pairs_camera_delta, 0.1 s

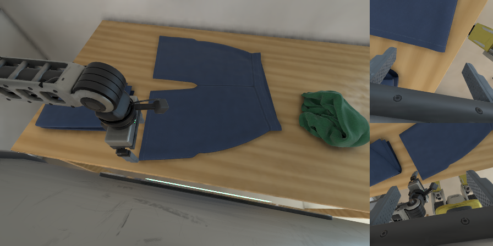R -7 -239 187, 0 47 88, 98 18 -10, 105. L -131 43 431, 0 47 88, -1 88 -47, 105. Base. Head 10 62. Camera 502, 0 -47 -88

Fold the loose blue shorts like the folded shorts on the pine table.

R: position x=+36 y=+21 z=+32 rotation rx=+0.0 ry=+3.7 rz=+7.1 grip=-5 | L: position x=+1 y=+0 z=+0 rotation rx=+0.0 ry=-0.1 rz=+0.0 grip=-5 | base forward=+0 left=+0 turn_left=+0.0 | head pan=+0.1 tilt=-0.1
